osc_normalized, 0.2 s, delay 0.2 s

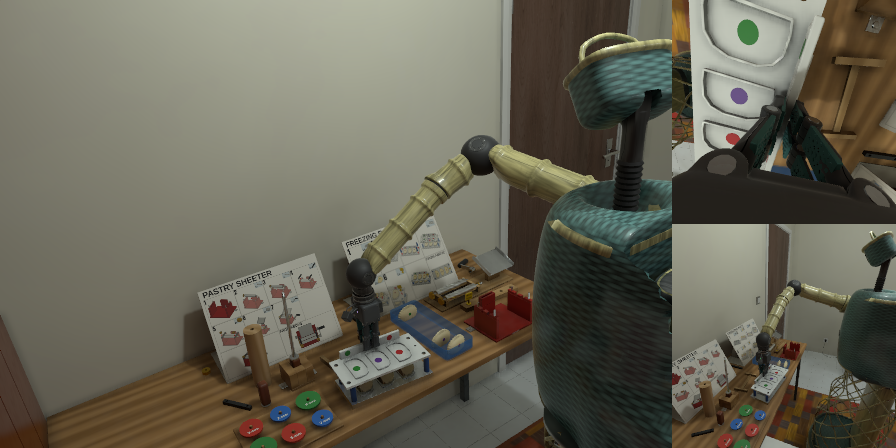R 612 276 124, -1 -1 -100, 100 -9 -1, 9. Base. Camera -507 886 1046, 83 -41 -39, -48 -87 -11

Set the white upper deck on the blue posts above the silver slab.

[0.005, -0.006, -0.053, -0.003, 0.003, 0.000, 1.00, 0.000, 0.000, 0.000]
